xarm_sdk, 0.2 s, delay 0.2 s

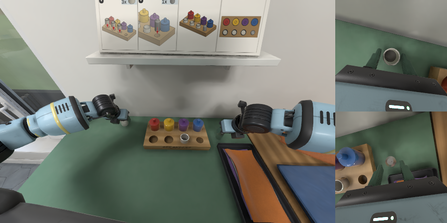R 562 -212 80, 46 5 -88, 11 -99 0, 46. L 603 328 36, 46 5 -88, 11 -99 0, 54. Base. Head 8 42. Camera 193 12 507, 74 10 -67, 14 -99 0
right.set_servo_cartesian([562.0, -211.8, 80.4, 180.0, -27.9, 6.6])
right.set_gripper_position(355)
left.set_servo_cartesian([603.2, 327.7, 36.0, -179.9, -27.8, 6.4])
left.set_gripper_position(414)
base.move(0.0, 0.0, 0.0)
head.move(8.0, 42.0)

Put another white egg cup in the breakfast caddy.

right.set_servo_cartesian([562.2, -211.7, 80.5, 179.9, -27.8, 6.6])
left.set_servo_cartesian([603.2, 327.8, 36.1, -179.8, -27.8, 6.5])
left.set_gripper_position(343)
base.move(0.0, -0.1, 0.0)
head.move(8.1, 42.0)
